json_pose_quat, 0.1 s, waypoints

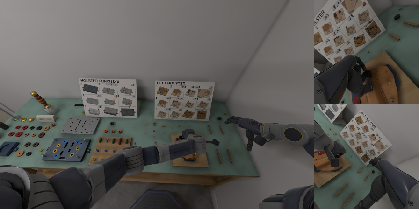R 407 -379 232, 0 0 -100, 94 34 0, 96, tips 15 -28 114, 22 121 114, 4 122 116, -12 122 112, -28 115 94. L 455 -188 46, 0 -1 -100, -100 -1 0, 12, tips 18 -28 107, 18 -64 108, 7 -45 63, -10 -42 56, -22 -42 51. Base. Head 3 48. Camera 111 1 769, 67 4 -74, 5 -100 0
{"right": {"position": [0.407, -0.379, 0.232], "rotation": [0.000, -0.575, -0.818, 0.000], "gripper": 0.096, "thumb": [0.015, -0.028, 0.114], "index": [0.022, 0.121, 0.114], "middle": [0.004, 0.122, 0.116], "ring": [-0.012, 0.122, 0.112], "little": [-0.028, 0.115, 0.094]}, "left": {"position": [0.455, -0.188, 0.046], "rotation": [0.003, 0.710, -0.704, 0.001], "gripper": 0.012, "thumb": [0.018, -0.028, 0.107], "index": [0.018, -0.064, 0.108], "middle": [0.007, -0.045, 0.063], "ring": [-0.010, -0.042, 0.056], "little": [-0.022, -0.042, 0.051]}, "base": [0.000, 0.000, 0.000], "head": [0.052, 0.838]}

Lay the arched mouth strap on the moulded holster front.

{"right": {"position": [0.408, -0.380, 0.231], "little": [-0.029, 0.118, 0.091]}, "left": {"position": [0.455, -0.188, 0.060], "rotation": [0.003, 0.710, -0.704, 0.000], "gripper": 0.000, "thumb": [0.018, -0.032, 0.105], "index": [0.019, -0.059, 0.106], "little": [-0.021, -0.040, 0.053]}, "base": [0.000, -0.001, 0.000], "head": [0.054, 0.838]}
